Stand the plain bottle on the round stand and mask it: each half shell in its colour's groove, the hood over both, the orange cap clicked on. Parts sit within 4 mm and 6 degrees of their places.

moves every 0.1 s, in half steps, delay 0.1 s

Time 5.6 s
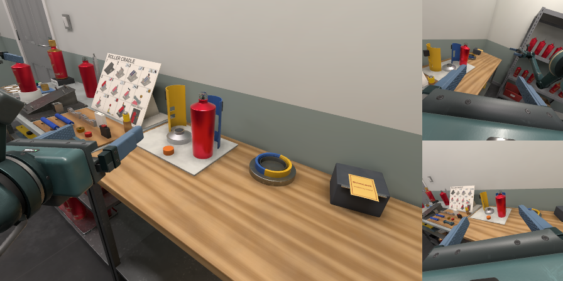C529 R460542331519507598598490482110e392585260 L347535424594507466466491406110e250579406

hold
B500499502
B501496506
B502491513
B504487520
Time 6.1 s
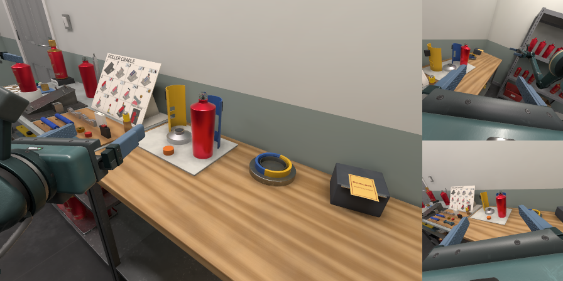C529 R461542332518507598598490483110e393585260 L347535424594507467467491406110e250579405

B505483526
B506479532
B506475538
B508472543
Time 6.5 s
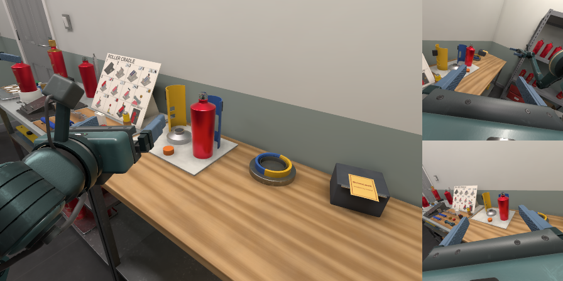C529 R467542342509507599599490491110e404585264 L346535425596507475475491404110e250579399

B509469547
B510467551
B510465554
B510464556
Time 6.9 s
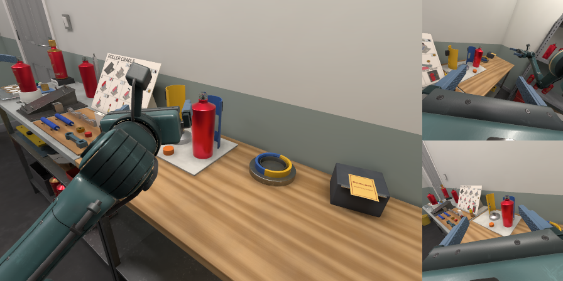C529 R476542361495507600599490506110e424585274 L344535425599507489490491401110e253579386

B511463558
B512462559
B512462559
B511462558
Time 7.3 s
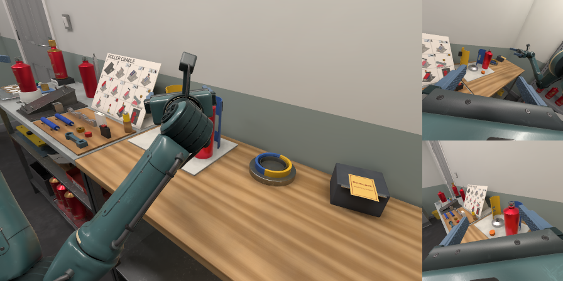C529 R483542385478507597597490523110e446585290 L342535425600507506507491401110e259579371

B510463556
B510465554
B510467552
B509469548
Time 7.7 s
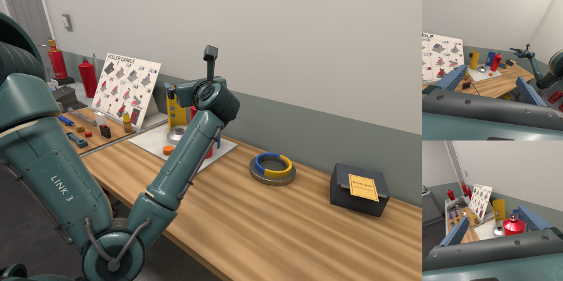C529 R485542408462507592592490539110e465585309 L340535424597507523523491403110e267579357

B508472543
B507475539
B506478534
B505482528
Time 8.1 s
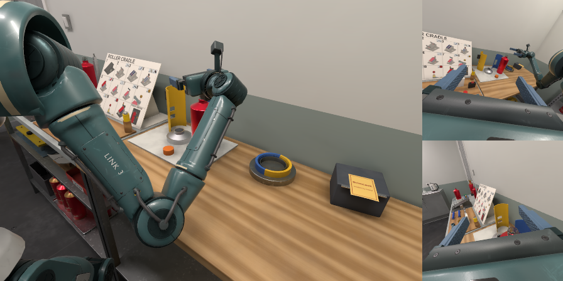C529 R484542426451507587586490550110e477585326 L338535424594507535535491407110e274579348

B504486521
B503490515
B501495508
hold
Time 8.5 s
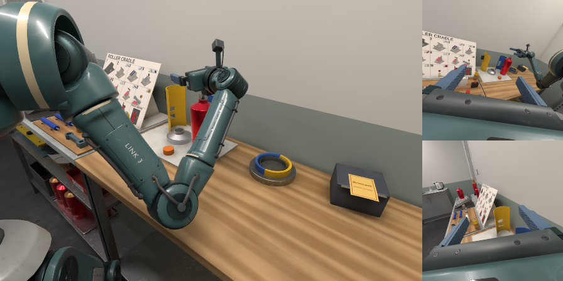C529 R483542435446507584583490555110e483585336 L337535424591507540541491409110e279579343

hold
hold
hold
R490498521500502500495
